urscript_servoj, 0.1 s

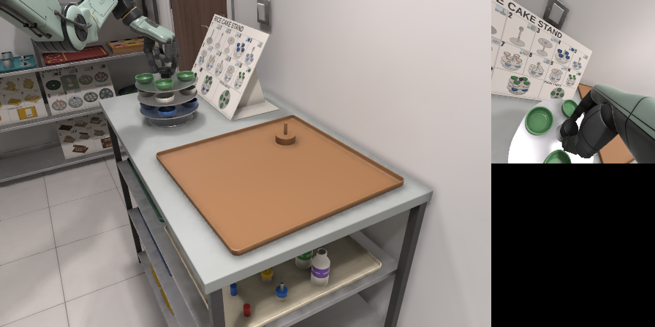R joints -41 48 53 -38 -99 85, 679 356 179, 0 0 -100, 64 -77 0, 21, tips 18 28 149, 20 81 150, 8 54 84, -13 50 74. Torso joints 760. Base. Camera -34 -709 562, 61 61 -51, 69 -72 -3
servoj([-0.7152, 0.8325, 0.9306, -0.6589, -1.7363, 1.4770])
rq_move(209)
set_thumb([0.018, 0.028, 0.149])
set_index([0.020, 0.081, 0.150])
set_middle([0.008, 0.054, 0.084])
set_ring([-0.013, 0.050, 0.074])
set_torso([0.760])
set_base([0.000, 0.000, 0.0000])

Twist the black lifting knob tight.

servoj([-0.7147, 0.8355, 0.9271, -0.6563, -1.7358, 1.4783])
rq_move(197)
set_thumb([0.017, 0.025, 0.149])
set_index([0.022, 0.086, 0.150])
set_base([0.000, 0.000, 0.0004])
